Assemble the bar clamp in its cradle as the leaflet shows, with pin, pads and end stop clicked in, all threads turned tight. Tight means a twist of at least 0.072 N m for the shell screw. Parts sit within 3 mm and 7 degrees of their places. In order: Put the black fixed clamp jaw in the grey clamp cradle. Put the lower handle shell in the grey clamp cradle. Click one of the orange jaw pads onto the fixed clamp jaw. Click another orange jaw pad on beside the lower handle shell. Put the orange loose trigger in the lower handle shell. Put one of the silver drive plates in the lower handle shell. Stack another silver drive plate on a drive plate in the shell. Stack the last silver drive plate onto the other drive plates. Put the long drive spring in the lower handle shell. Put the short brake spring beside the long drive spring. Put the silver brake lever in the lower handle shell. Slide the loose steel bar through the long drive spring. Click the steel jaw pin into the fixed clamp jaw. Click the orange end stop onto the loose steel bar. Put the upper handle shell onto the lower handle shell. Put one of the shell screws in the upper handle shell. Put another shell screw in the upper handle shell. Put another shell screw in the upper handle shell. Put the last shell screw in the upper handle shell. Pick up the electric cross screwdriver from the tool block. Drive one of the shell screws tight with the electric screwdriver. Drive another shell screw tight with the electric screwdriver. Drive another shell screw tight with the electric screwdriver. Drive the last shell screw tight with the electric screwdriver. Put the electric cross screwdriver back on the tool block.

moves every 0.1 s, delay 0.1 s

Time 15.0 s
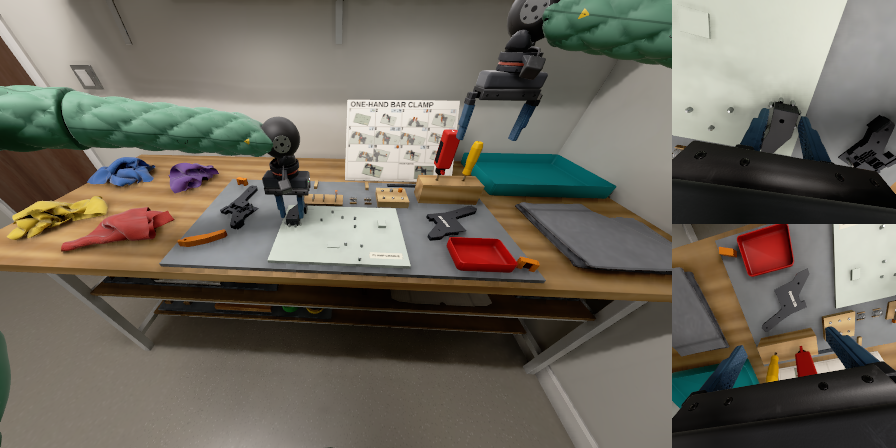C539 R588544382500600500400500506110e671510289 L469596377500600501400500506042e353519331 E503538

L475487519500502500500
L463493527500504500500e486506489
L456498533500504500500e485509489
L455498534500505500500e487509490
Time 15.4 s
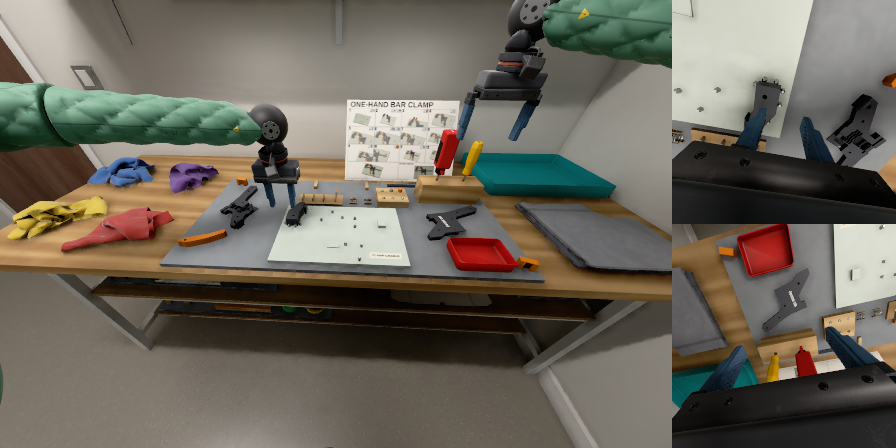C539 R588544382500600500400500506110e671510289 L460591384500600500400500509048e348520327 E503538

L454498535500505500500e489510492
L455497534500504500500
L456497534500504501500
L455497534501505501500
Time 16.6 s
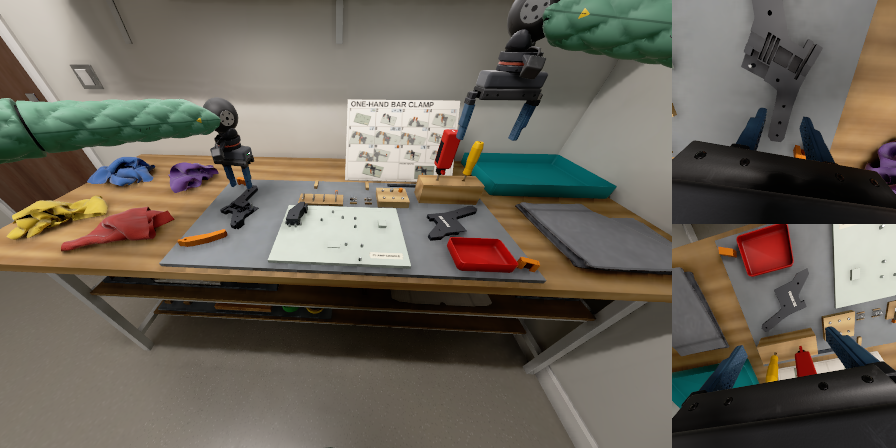C539 R588544382500600500400500506110e671510288 L421594415500600500403500522048e339527319 E503538

L500498499
hold
hold
L501498499
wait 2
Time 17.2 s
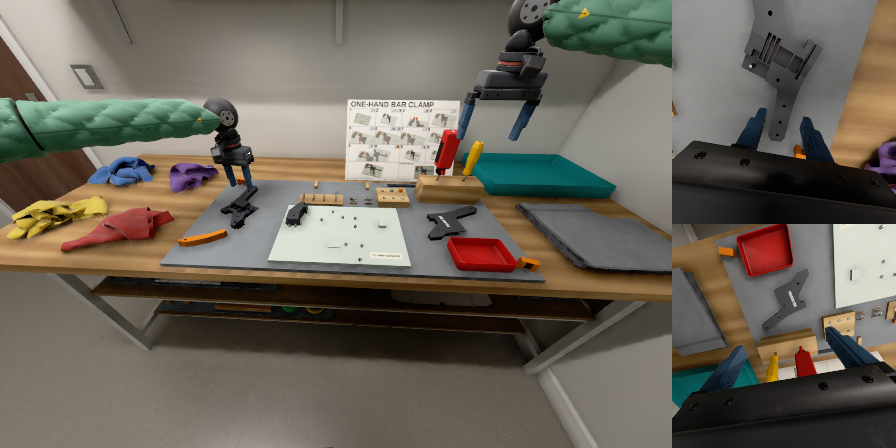C539 R588544382500600500400500506110e671510289 L422594415500600500403500522048e339527319 E503538

L500498499
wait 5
L500506499
L500513499
L500517499
L500517499
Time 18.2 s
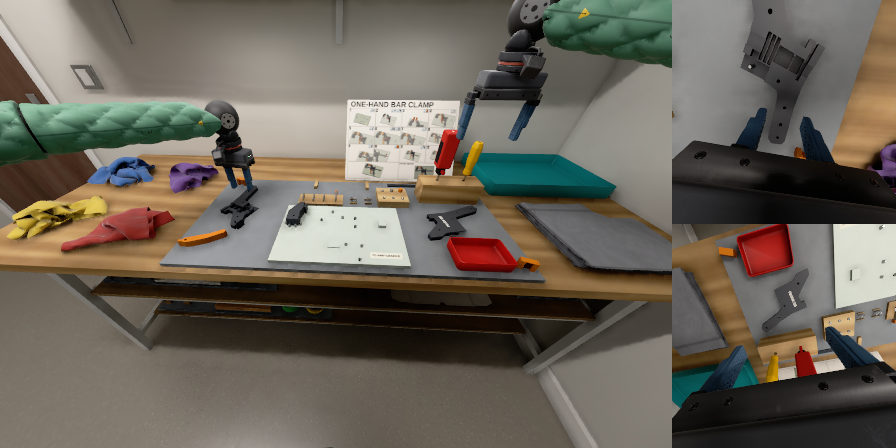C539 R588544382500600500400500506110e671510289 L422597415500600500403500522048e339528320 E503538

L500517498
L500514498
L500507499
L500502499500500500470
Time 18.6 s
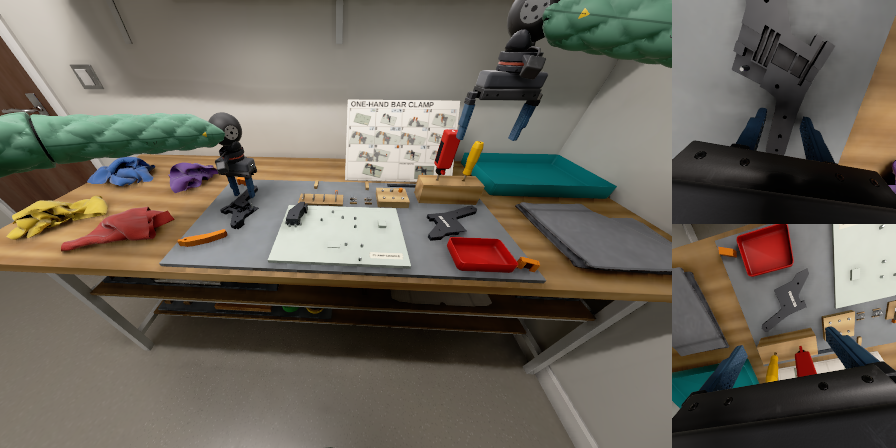C539 R588544382500600500400500506110e671510289 L422604415500600500403500522048e338531320 E503538

L500499499
hold
hold
hold
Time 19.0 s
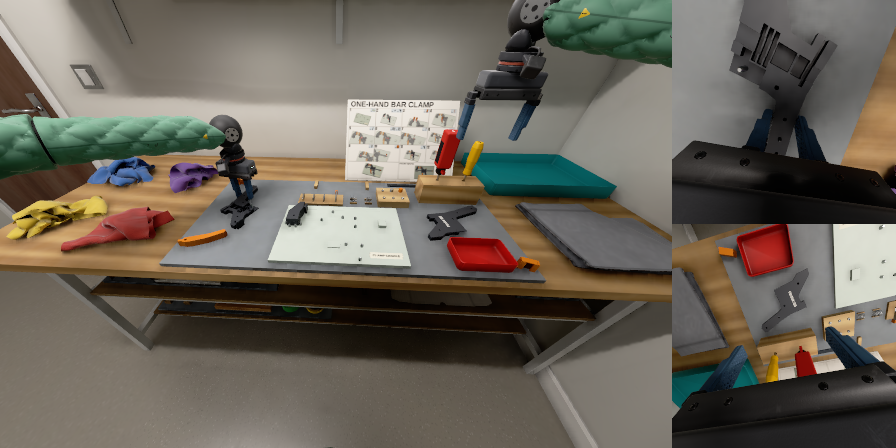C539 R588544382500600500400500506110e671510289 L422605415500600500403500522029e338532320 E503538

hold
L500498499
L500494499
L500489499e504494503
L501479499500499500500
L503471497500497500500
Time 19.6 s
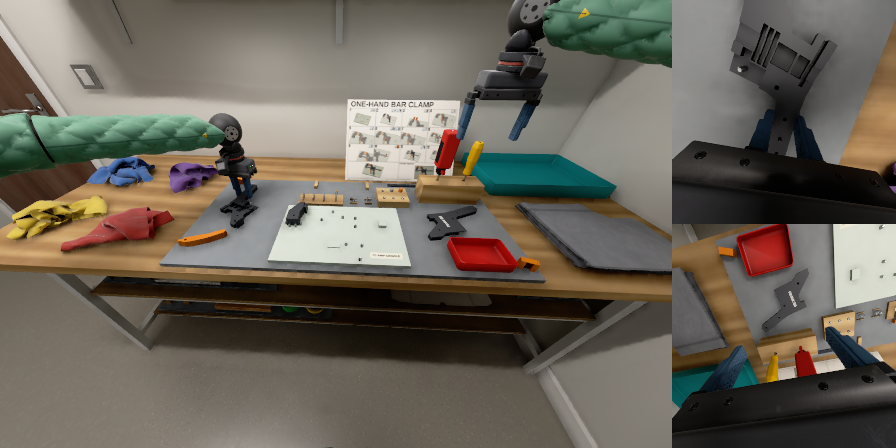C539 R588544382500600500400500506110e672510288 L422603415500600500403500522029e338531320 E503538

L513470492500486500500
L522476485500474500500
L530486481500467500500e511489509
L533494478500463500500e513489511
